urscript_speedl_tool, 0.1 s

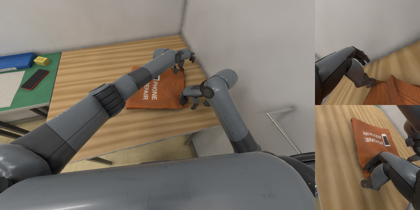R 154 531 310, 8 98 -16, -75 16 64, 35, tips 17 21 123, 26 72 125, 6 72 124, -15 72 121. L 178 515 585, 36 89 27, -74 45 -50, 57, tips 17 -10 124, 27 -83 125, 6 -84 125, -16 -84 121. Base. Camera 564, 0 86 50, 100 0 0

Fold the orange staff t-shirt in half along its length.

speedl(in_tool([0.001, 0.012, -0.013, 0.00, 0.00, 0.00]), a=5) # right
rq_move(165) # right
set_thumb([0.000, 0.000, 0.000]) # right
set_index([0.000, 0.000, 0.000]) # right
set_middle([0.000, 0.000, 0.000]) # right
set_ring([0.000, 0.000, 0.000]) # right
speedl(in_tool([0.001, -0.009, -0.052, 0.00, 0.00, 0.00]), a=5) # left
rq_move(103) # left
set_thumb([0.000, 0.000, 0.000]) # left
set_index([0.000, 0.000, 0.000]) # left
set_middle([0.000, 0.000, 0.000]) # left
set_ring([0.000, 0.000, 0.000]) # left
set_base([0.000, 0.000, 0.00])
